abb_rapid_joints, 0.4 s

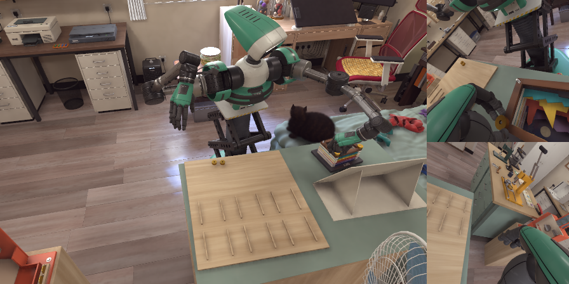R joints 129 102 -68 127 -100 115 -126, 327 -450 308, 0 0 -100, 76 -65 0, 96, tips 15 -12 123, 21 106 124, 4 106 125, -13 107 122, -28 104 102. L joints 104 22 -95 42 129 -105 -111, 581 160 102, 0 0 -100, 71 71 0, 20, tips 14 -29 125, 24 -64 125, 6 -64 125, -10 -43 56, -22 -42 51. Torso joints 190. Base. Camera 1133 -711 925, -68 32 -66, 42 91 0
T_ROB_R: MoveAbsJ [128.9,101.8,-68.2,127.5,-99.6,114.8,-125.9], vmax, fine, tool0;
T_ROB_R: g_MoveTo 96.0;
T_ROB_R: Set_thumb [15.0,-12.1,123.1];
T_ROB_R: Set_index [21.1,105.7,124.2];
T_ROB_R: Set_middle [4.0,106.3,125.3];
T_ROB_R: Set_ring [-12.5,106.7,121.6];
T_ROB_R: Set_little [-28.1,104.4,102.2];
T_ROB_L: MoveAbsJ [104.2,22.5,-94.9,42.2,128.7,-104.8,-111.0], vmax, fine, tool0;
T_ROB_L: g_MoveTo 19.8;
T_ROB_L: Set_thumb [14.3,-29.1,124.5];
T_ROB_L: Set_index [24.0,-64.0,125.4];
T_ROB_L: Set_middle [6.1,-63.6,125.2];
T_ROB_L: Set_ring [-10.5,-42.5,55.8];
T_ROB_L: Set_little [-22.0,-41.6,50.7];
Set_torso [190.4];
Set_base [0.0,0.0,0.0];

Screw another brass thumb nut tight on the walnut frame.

T_ROB_R: MoveAbsJ [128.7,102.0,-68.5,127.6,-99.7,114.4,-125.9], vmax, fine, tool0;
T_ROB_R: Set_thumb [14.9,-12.0,123.1];
T_ROB_R: Set_middle [3.9,106.3,125.3];
T_ROB_L: MoveAbsJ [107.8,46.5,-98.0,78.5,125.6,-65.7,-57.9], vmax, fine, tool0;
T_ROB_L: g_MoveTo 29.5;
T_ROB_L: Set_thumb [14.3,-24.8,124.6];
T_ROB_L: Set_index [23.7,-68.4,125.4];
T_ROB_L: Set_middle [6.1,-70.2,125.3];
T_ROB_L: Set_ring [-10.5,-42.5,58.8];
T_ROB_L: Set_little [-22.0,-40.6,54.7];
Set_torso [192.0];
Set_base [0.0,0.1,0.0];
